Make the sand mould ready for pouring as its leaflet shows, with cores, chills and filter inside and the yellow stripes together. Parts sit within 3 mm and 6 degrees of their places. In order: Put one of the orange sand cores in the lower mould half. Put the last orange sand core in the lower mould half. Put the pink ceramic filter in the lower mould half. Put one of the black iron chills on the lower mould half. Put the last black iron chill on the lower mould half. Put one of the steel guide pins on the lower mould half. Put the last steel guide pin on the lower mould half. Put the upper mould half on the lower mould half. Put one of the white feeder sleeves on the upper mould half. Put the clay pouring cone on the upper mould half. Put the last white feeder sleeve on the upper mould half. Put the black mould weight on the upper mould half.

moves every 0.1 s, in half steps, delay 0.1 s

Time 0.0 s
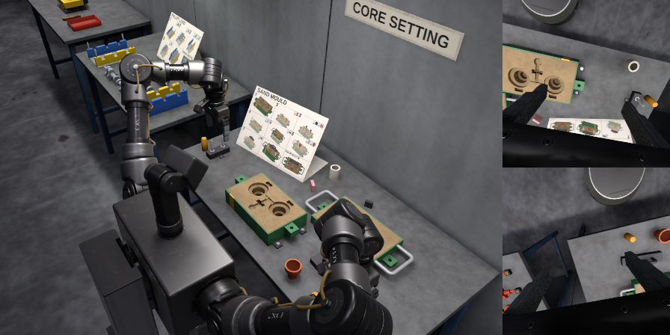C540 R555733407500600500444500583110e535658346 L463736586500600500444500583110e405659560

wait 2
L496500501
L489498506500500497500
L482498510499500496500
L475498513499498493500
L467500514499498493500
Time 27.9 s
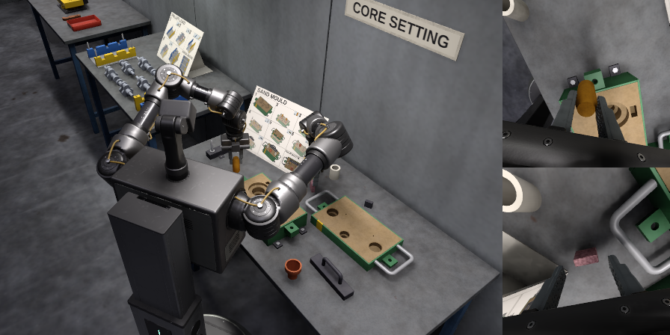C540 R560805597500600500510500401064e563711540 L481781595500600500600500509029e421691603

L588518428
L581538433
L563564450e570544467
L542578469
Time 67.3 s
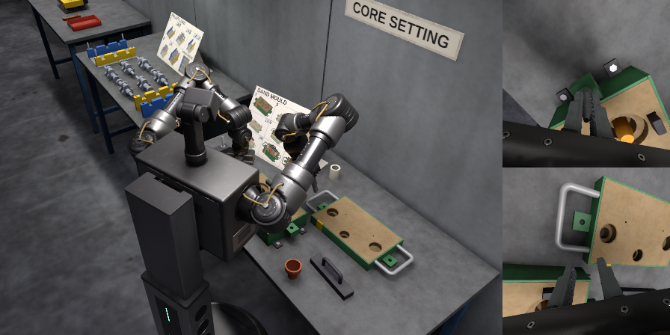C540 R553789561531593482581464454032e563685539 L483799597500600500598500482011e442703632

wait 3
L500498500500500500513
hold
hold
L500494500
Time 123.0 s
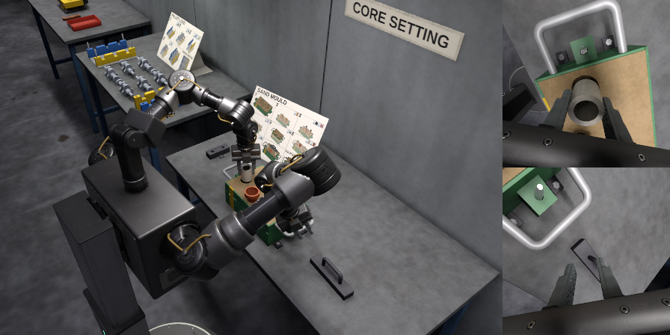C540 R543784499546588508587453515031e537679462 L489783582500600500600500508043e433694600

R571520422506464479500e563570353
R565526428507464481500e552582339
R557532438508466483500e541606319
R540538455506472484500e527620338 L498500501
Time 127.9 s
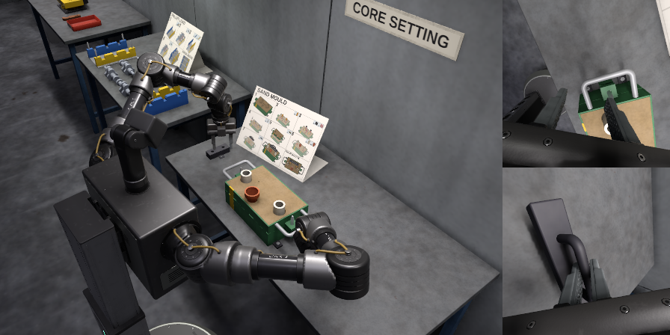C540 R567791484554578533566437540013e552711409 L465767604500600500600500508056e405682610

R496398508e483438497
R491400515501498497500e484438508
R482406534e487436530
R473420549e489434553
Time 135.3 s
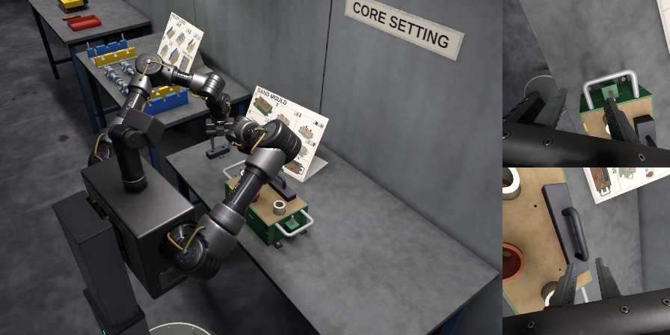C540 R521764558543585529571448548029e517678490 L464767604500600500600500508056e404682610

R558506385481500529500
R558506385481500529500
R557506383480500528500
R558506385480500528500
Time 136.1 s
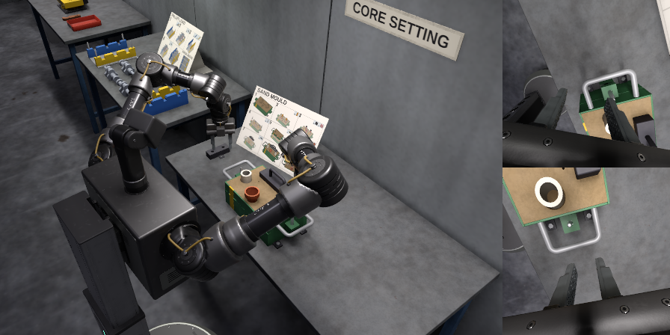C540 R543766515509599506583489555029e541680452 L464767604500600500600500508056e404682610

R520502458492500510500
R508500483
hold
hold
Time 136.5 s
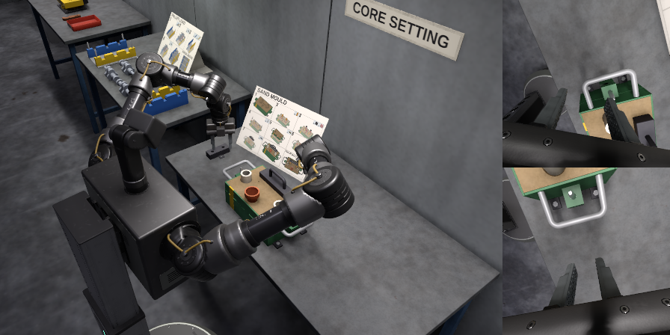C540 R548766505500600500583499556029e542681445 L464767604500600500600500508056e404682610

hold
hold
hold
R501502502
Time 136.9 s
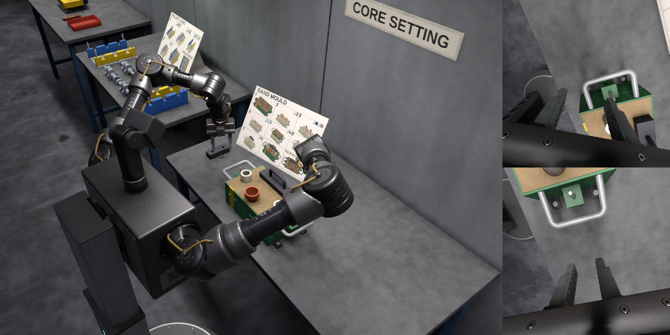C540 R548766505501600500583499556029e542681445 L464767604500600500600500508056e404682610

hold
hold
hold
hold
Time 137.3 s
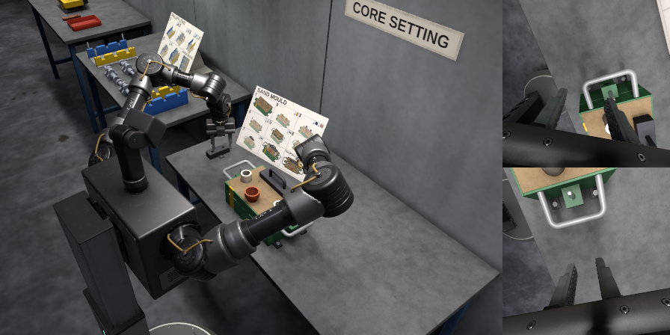C540 R548767505501600500583499556029e542681446 L464767604500600500600500508056e404682610

hold
hold
hold
hold
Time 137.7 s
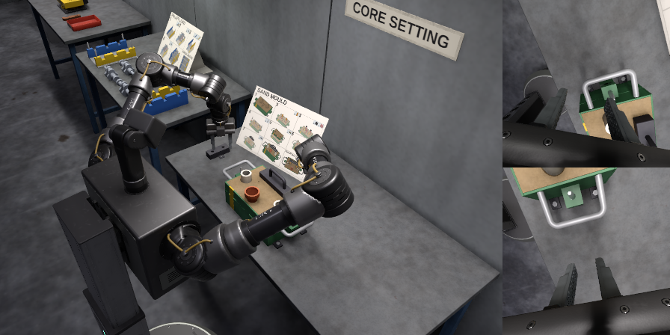C540 R548767505501600500583499556029e542681446 L464767604500600500600500508056e404682610

hold
hold
hold
hold
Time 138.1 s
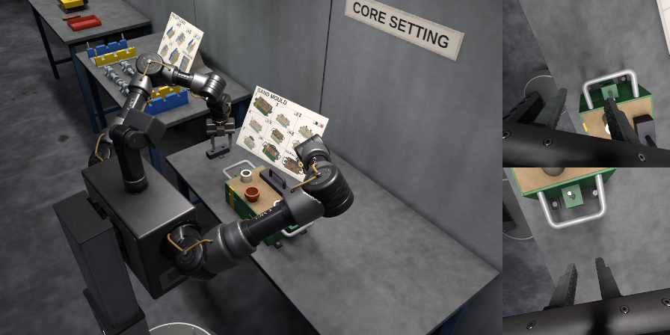C540 R548767505501600500583499556029e542681446 L464767604500600500600500508056e404682610

done
